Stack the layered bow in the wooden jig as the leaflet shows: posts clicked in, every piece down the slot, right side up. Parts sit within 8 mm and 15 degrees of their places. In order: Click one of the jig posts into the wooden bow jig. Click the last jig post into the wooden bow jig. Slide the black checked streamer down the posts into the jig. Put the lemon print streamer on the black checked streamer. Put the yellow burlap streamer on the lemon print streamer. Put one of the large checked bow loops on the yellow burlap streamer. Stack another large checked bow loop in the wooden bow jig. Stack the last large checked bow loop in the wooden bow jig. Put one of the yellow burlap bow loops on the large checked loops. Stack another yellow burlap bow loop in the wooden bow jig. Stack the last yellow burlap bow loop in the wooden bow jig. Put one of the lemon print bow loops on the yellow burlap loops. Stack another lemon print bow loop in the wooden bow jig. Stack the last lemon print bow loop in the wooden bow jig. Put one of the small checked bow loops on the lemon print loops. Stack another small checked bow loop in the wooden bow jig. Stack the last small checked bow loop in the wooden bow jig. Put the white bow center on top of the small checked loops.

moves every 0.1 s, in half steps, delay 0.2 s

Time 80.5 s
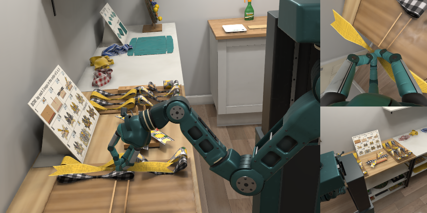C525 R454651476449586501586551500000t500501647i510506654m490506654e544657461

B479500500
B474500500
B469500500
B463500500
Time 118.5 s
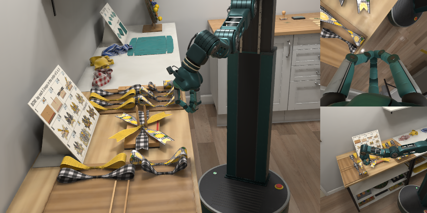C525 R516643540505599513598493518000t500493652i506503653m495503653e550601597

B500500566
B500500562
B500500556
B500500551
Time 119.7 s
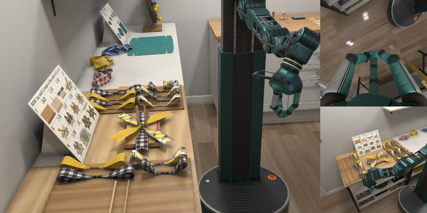C525 R585643523499599514582493557000t500493652i506503653m495503653e595601589

hold
hold
hold
R485504492492512497500
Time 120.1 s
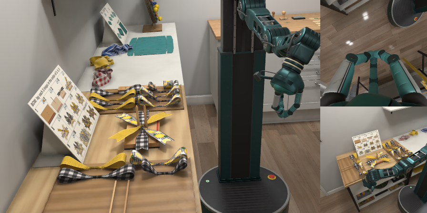C525 R585643523499599514582492557000t500493652i506503653m495503653e596601589

R467508481483526491500
R442514469474544488500
R423516462464558484500
R407514459460564482500
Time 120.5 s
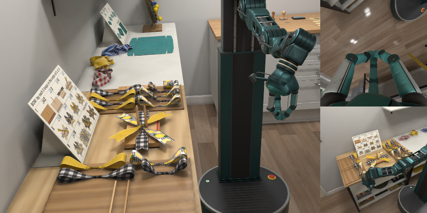C525 R581644520504600506588493546000t500493652i506503653m495503653e593602589

R399508458458566481500i469482473
R392502463458566483500t500515490i478487482m522487482
R386498468456566485500t500501497i495497494m505497494
R382494477458564485500t500491501i508504499m492505499
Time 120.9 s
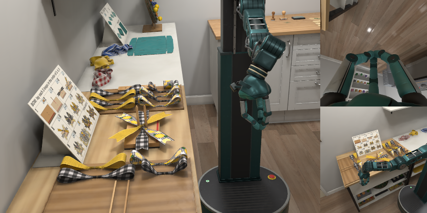C525 R561646510512595473599488503000t500493652i506503653m495503653e581605590

R379492485460562486500t500490501i509505500m490506500
R376488493460562486500
R377486499459560488500i505503501m495503501
R377486509459558488500
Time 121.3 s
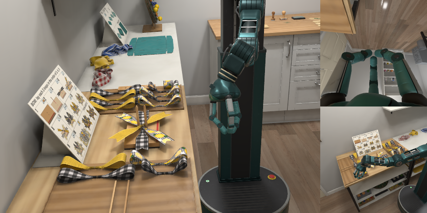C525 R535645505502581442589472464011t500485652i512507652m488507652e569609593

R380484518461556488500
R381482526463556490500
R381484534463554490500
R382484542463554490500
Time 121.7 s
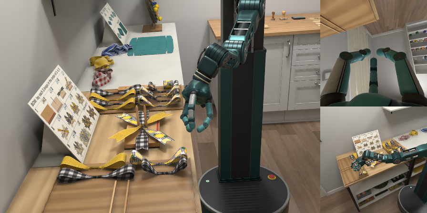C525 R508641507480562424565451442017t500483652i515509653m485509652e559613598

R385484547465552490500
R390484554465550492500
R393486562465550492500
R398486569465550492500
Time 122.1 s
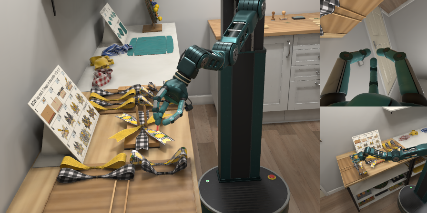C525 R483637515453544423537431438018t500483652i515509653m485509652e550615603

R401486574464548494500
R406490580464548494500
R410492583465548492500
R413492588466546495500
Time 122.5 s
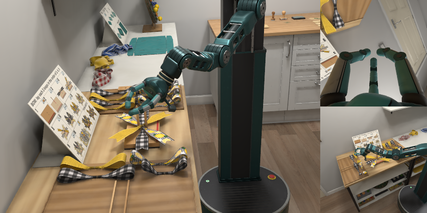C525 R460634531429528435512415449018t500483652i515509653m485509652e543618609

R418496595466546495500
R424498599464546494500
R429498602464546496500
R435500605464546496500
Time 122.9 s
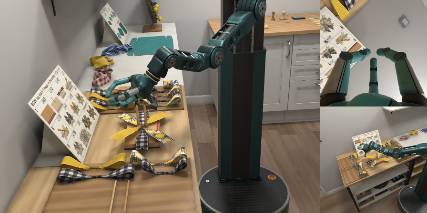C525 R442632551412518457494404472018t500483652i515509653m485509652e537621616

R439504608464546496500
R444508611464546496500
R452510612464546498500
R457510617462548498500
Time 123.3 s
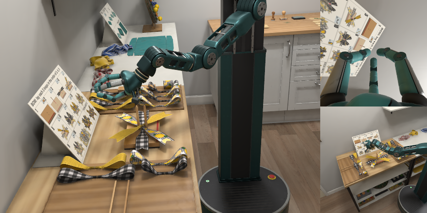C525 R427632574402513485487401502018t500483652i515509653m485509652e531623623

R461514617462548498500
R467516618462546498500
R473520619462546500500
R479522620460548500500
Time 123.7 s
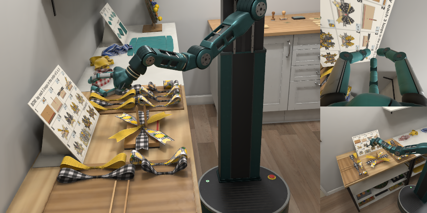C525 R418635600402515515491406533018t500483652i515509653m485509652e527626631

R485526621459550502500
R491528620457550501500
R495532621457550501500
R501534620455550503500
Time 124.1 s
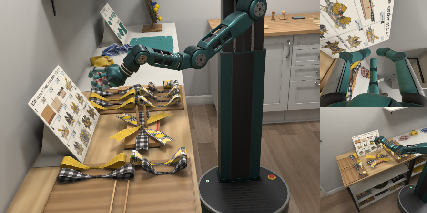C525 R414641626413523543508420560018t500483652i515509653m485509652e524628639

R508538619453552505500
R512540617450554506500
R517544614450556506500
R519546610448556508500
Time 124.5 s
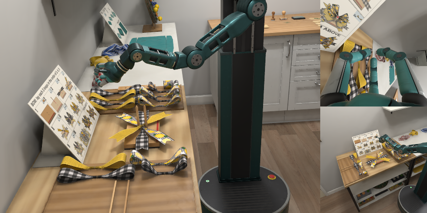C525 R415649652432540562536445575018t500483652i515509653m485509652e522631649

R522546605446556510500
R527546599446558512500
R528544591446558512500
R527542585445556514500
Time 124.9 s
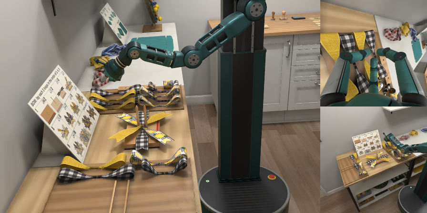C525 R420659676456562565569477569018t500483652i515509653m485509652e521634660

R526540579445556516500
R521536570449552516500
R519528560453546515500
R514520541468532511500
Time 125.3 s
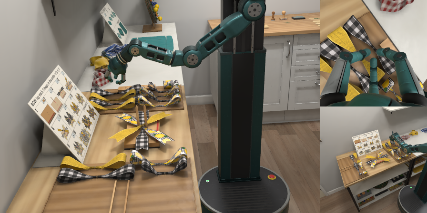C525 R426669693473583550592508537018t500483652i515509653m485509652e522638671

R507510521481520507500
R503504507
hold
R500500500
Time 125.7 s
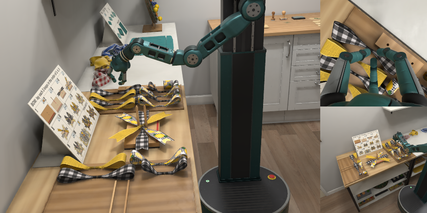C525 R429672700476590536597520514018t500483652i515509653m485509652e523640677

hold
R500500500
R500510500498500500500
R500526500498500502500
R498548502495500503500
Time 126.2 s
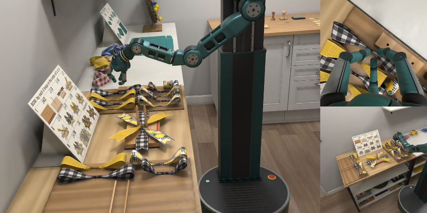C525 R428673700476590536597520514018t500483652i515509653m485509652e523640677

R498562500
R500554500498500502500
R500536500t500503500i497498500m502499500
R500520500t500505500i495497500m504498500
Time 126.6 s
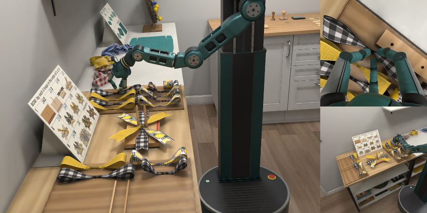C525 R428683700475591534597521514018t500483652i515509653m485509652e525641678

R502512500
R500506500t500505500i495497500m504498500
Rt500505500i495497500m504498500
Rt500505500i494497499m501500500
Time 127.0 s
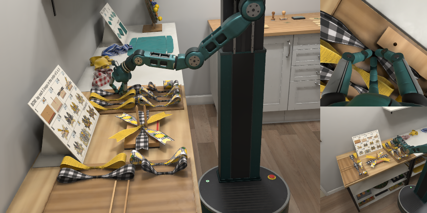C525 R428687700475591534597522514009t500487652i511506653m488507652e526642678

Rt500505500i493496499m500500499
Rt500501500i496498498m503498499
Rt500504497i490494494m510494495
Rt500511493i482489487m519489489
